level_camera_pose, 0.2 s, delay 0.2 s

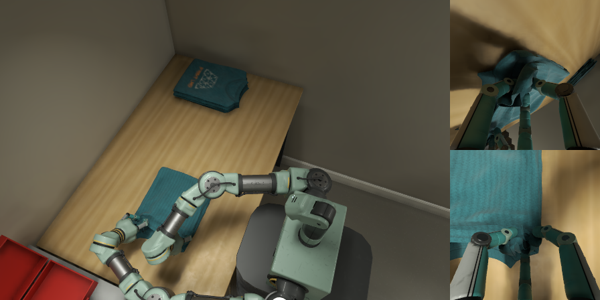R -210 1254 390, 18 88 43, 63 23 -74, 30, tips 0 -23 146, 20 11 147, -19 12 146. L -381 1249 460, 25 74 62, -66 -34 67, 17, tips 0 18 146, 12 -7 146, -15 -9 146. Base. Camera 1297, -2 84 54, 100 3 0
R448813347518588543563523426030t500500500i500500500m500500500 L405812365525574562434466567017t500500500i500500500m500500500 B500500500

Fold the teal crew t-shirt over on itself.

R446813345517590540562522425030 L404812362523578559435468568017t500499500
